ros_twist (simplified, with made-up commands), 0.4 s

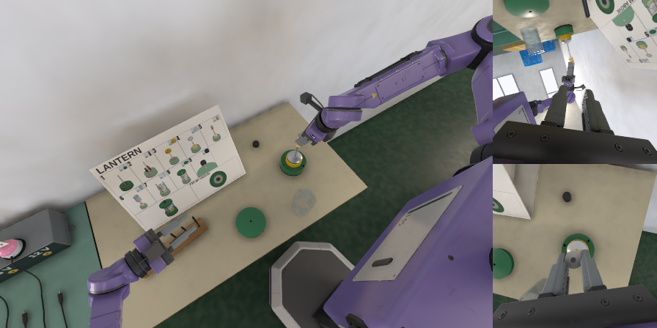R 451 -171 194, 35 7 -93, 19 -98 0, 23. L 469 273 223, 3 -99 -15, 91 -4 42, 27. Base. Camera 249 238 814, 37 -30 -88, -67 -74 -3

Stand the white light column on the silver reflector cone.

right_twist: {linear: {x: -0.001, y: 0.001, z: -0.002}, angular: {x: 0.00, y: 0.00, z: 0.00}}
right_gripper: {position: 0.016}
left_twist: {linear: {x: 0.000, y: 0.000, z: 0.000}, angular: {x: 0.00, y: 0.00, z: 0.00}}
left_gripper: {position: 0.027}
cmd_vel: {linear: {x: 0.000, y: 0.000}, angular: {z: 0.000}}
